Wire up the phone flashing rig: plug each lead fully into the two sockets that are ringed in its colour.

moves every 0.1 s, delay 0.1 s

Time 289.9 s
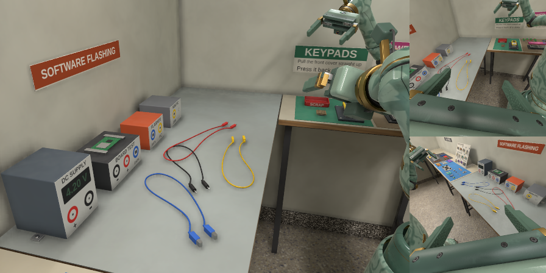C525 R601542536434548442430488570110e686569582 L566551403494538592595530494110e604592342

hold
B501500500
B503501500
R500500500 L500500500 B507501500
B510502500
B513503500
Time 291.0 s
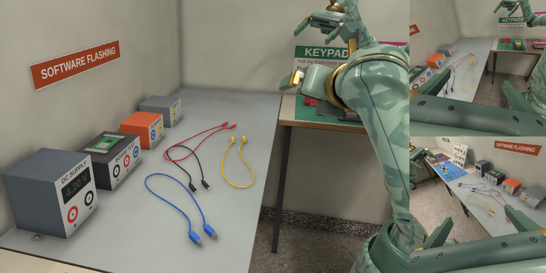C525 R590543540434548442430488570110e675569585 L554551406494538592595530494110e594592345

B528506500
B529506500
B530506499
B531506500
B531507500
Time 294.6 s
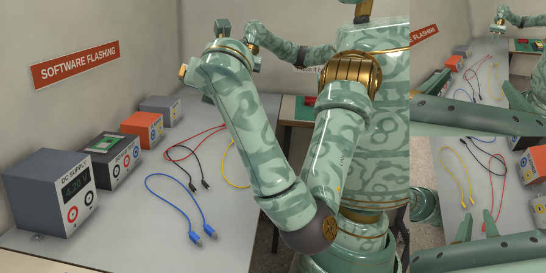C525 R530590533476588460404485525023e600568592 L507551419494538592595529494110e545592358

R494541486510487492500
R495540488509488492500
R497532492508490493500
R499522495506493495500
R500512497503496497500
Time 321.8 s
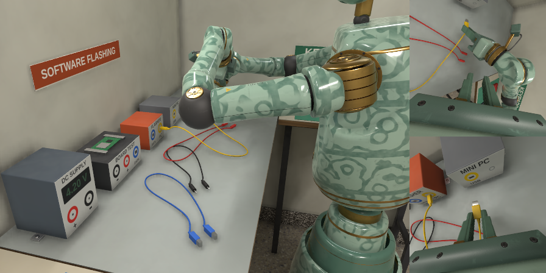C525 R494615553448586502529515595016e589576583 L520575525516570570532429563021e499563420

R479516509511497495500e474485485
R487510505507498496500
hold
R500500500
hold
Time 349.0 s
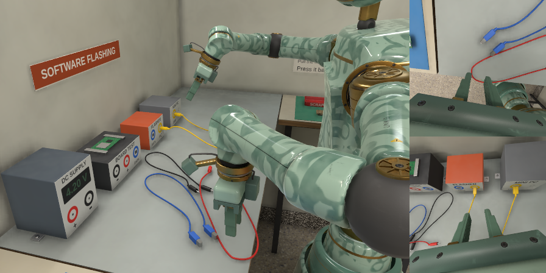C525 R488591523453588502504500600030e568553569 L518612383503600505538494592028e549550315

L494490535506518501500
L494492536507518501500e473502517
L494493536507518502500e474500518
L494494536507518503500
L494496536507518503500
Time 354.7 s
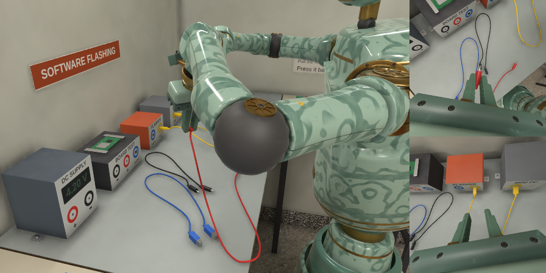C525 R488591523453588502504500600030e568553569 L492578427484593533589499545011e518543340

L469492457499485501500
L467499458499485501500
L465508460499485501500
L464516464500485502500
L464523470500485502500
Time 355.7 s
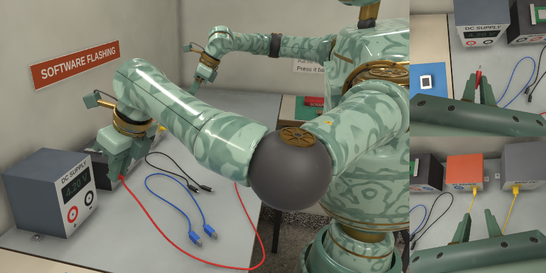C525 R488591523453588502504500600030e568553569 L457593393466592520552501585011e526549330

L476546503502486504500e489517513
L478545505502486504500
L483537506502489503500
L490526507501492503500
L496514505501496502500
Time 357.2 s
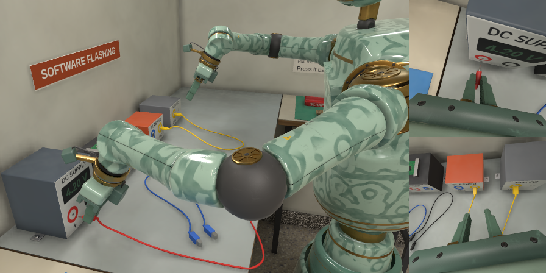C525 R488591523453588502504500600030e568553569 L440619397457589512527500596011e517561342

L495499502
L496499501
L496499501
L496499501
L496499501500501501500
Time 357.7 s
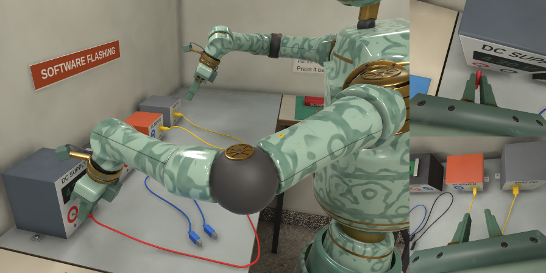C525 R488591523453588502504500600030e568553569 L436618398456589512527500596011e515561345

L494499501
hold
hold
hold
L494499501
L491499502500500502500
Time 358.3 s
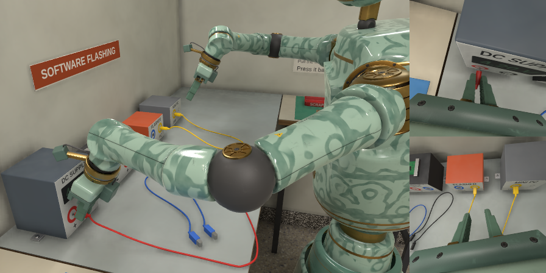C525 R488591523453588502504500600030e568553569 L435619398457589513528500596011e515561346

L489499503500500503500
L486500503
L484500503
L484499503
L487498503
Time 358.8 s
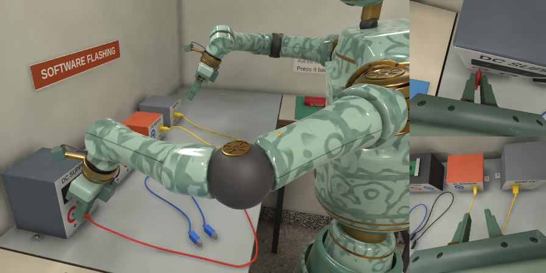C525 R489590522453588502504500600030e568553569 L434619399458590512528500596012e514561348

hold
L497497501501500503500
L501496500501500502500
L503496499500500501500
L505496499
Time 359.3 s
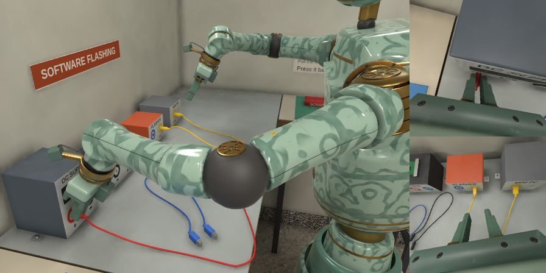C525 R488591523453588502504500600030e568553569 L432619399457589512527500596011e513561348

hold
hold
L498496501
L492496502
L491497502
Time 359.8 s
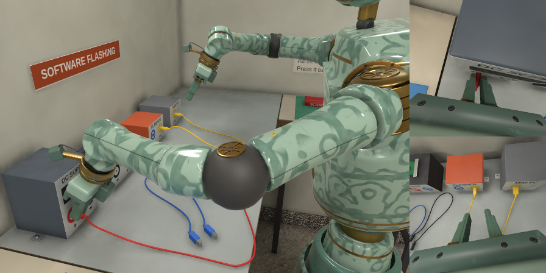C525 R488591523453588502504500600030e568553569 L432619399457589512527500596011e513561348

L492497501
L497497500
L500497499500500503514
L501496499501500502500
hold
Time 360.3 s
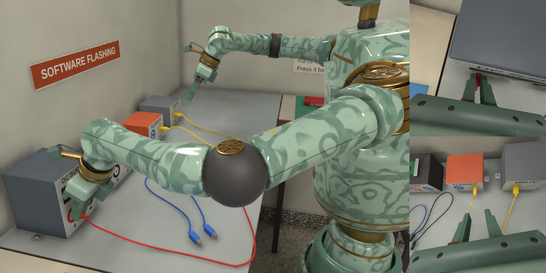C525 R488591523453588502504500600030e568553569 L432619399457590512527500596019e513561349

hold
hold
L503495499
L507488498
L511479497
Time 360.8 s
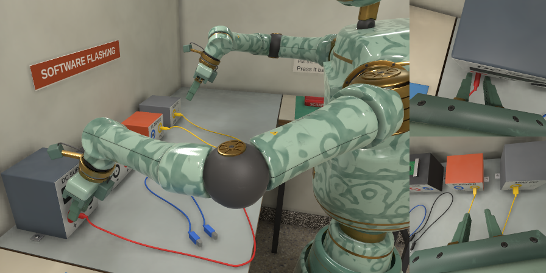C525 R488591523453588502504500600030e568553569 L433618399456589513527500596025e514561348

L513475497
L509482498
hold
hold
hold
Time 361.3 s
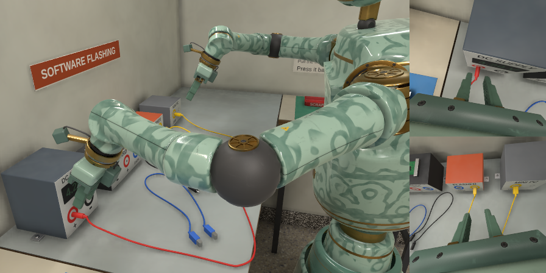C525 R488591523453588502504500600030e568553569 L437609398456589513527500596025e516557343

hold
L501498500500499500503
L502496500501496498500
L503492501502493497500
L506489504504488495500
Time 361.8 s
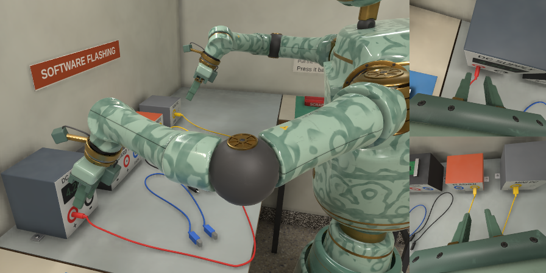C525 R488591523453588502504500600030e568553569 L437608398458590512524499597028e515557344

L510488507505485493500
L513489510505483493500
L514491512504482493500
L514494512504482493500
L515495511504482493500
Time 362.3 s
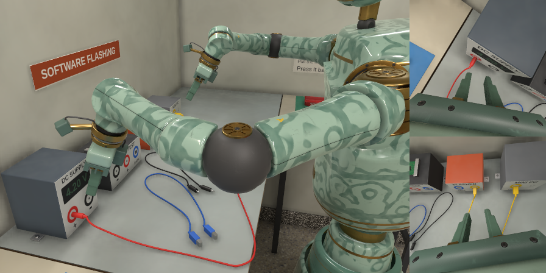C525 R488591523453588502504500600030e568553569 L443603403466594507493490599028e513554347

L515496512504482493500
L516497512503482493500
L516498512502482494500
L515498512502481494500
L515498512502481494500
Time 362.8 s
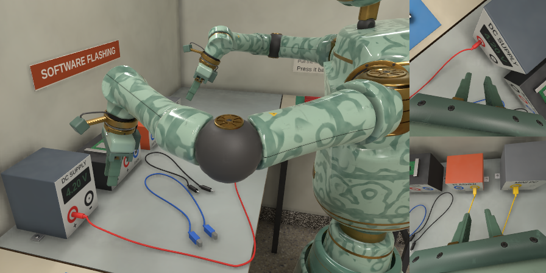C525 R488591523453588502504500600030e568553569 L451602409476597502459488590028e511553351

L516498512502482494500
L516499513501482494500
L516500513501481495500
L516500512500481495500
L516500512500481495500
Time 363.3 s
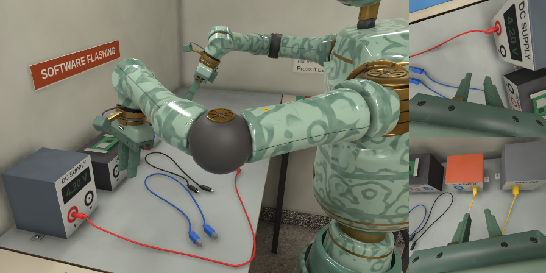C525 R488591523453588502504500600030e568553569 L459601415486599498429492570028e508553356

L515500512500481495500
L516501512499481495500
L516501512499481495500
L516501512499481496500
L516501512498481496500
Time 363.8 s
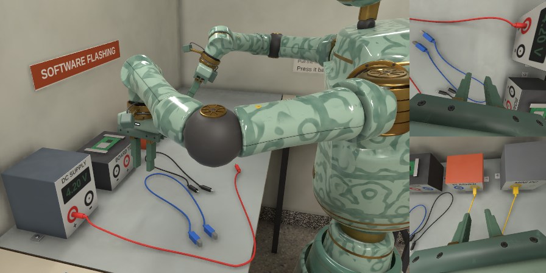C525 R488591523453588502504500600030e568553569 L468602422497600493408500540028e506553363

L516502512497481496500
L516503512497481496500
L516503511497482496500e497498512
L516502511497482496500e497495512
L515502512496481497500
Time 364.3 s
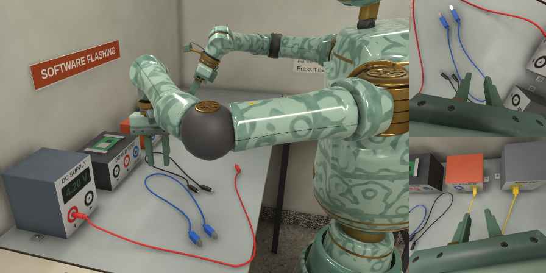C525 R488591523453588502504500600030e568553569 L476603428508599488401509506028e504554369

L516503512496481497500
L516503512496481497500e498499512
L515503511495481498500
L516504511494482498500
L516505511494482497500
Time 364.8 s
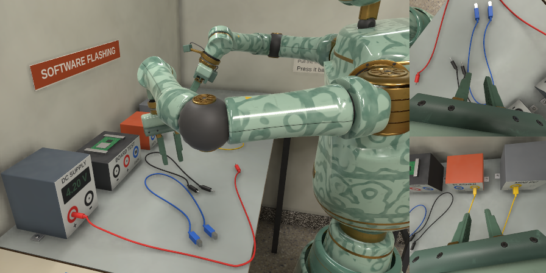C525 R488591523453588502504500600030e568552569 L484605434518597483405512470028e503553376

L515505511494482498500
L515506510494481498500
L516506510494482498500
L516507510493482498500
L515509509492482498500
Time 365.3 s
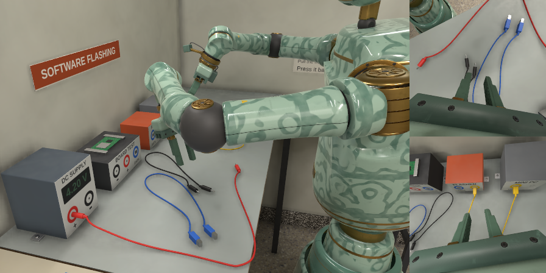C525 R488591523453588502504500600030e568553569 L493608440529594479422510439028e503558383

L514510508492482499500
L512512506492483499500
L509510503493487499500
L506508501495491499500
L503504500498495500500
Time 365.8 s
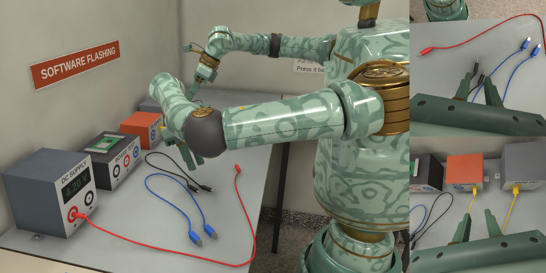C525 R488591523453588502504500600030e568553569 L499614443538589475443501418028e504563389

hold
hold
hold
L502507499500501500492
L505514498
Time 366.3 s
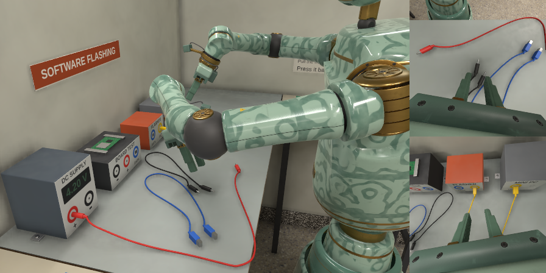C525 R488591523453588502504500600030e568553569 L499615443538589475445500416028e504564389

L508521497
L509525496500501500500
L509524495
L508519495
L506514496
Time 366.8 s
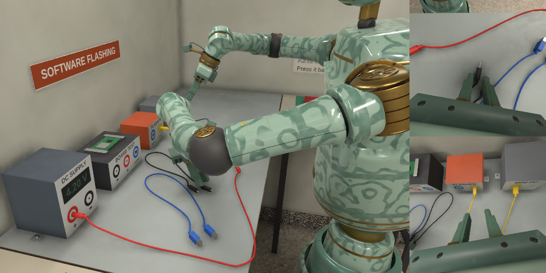C525 R488591523453588502504500600030e568553569 L503626442538589475444500417019e506572387

L504511496
L502505498
L503506497499500500480
hold
hold
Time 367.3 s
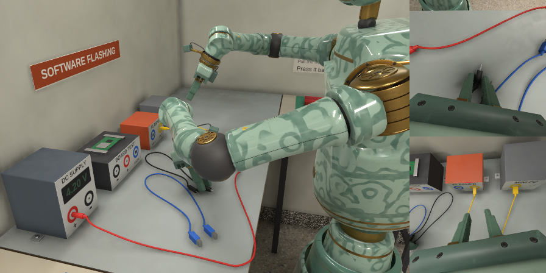C525 R488591523453588502504500600030e568553569 L505629441538589475444501417011e507575386

L501506496
L501505496
L501502496
L501497496
L501488497
L501481500500501500500
L501483501502504500500
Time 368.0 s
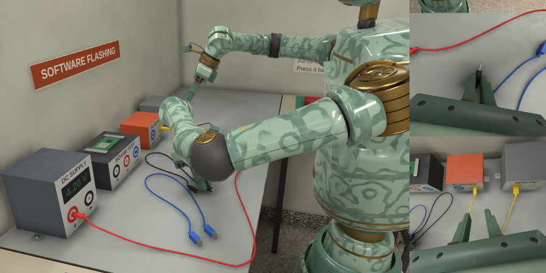C525 R488591522453588502504500600030e568553568 L505627440538589474444500417010e506573385

L500489500504507500500
L497491500506511501500
L496490500507515501500
L494489500508518501500
L493490500508518501500
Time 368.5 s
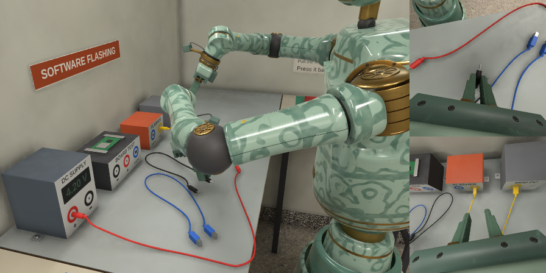C525 R488591523453588502504500600030e568553569 L504620440533592476431506428010e505569383

L491491500508518502500
L490491500507518502500
L489492501506518502500
L489493501506518502500
L488495500506518502500
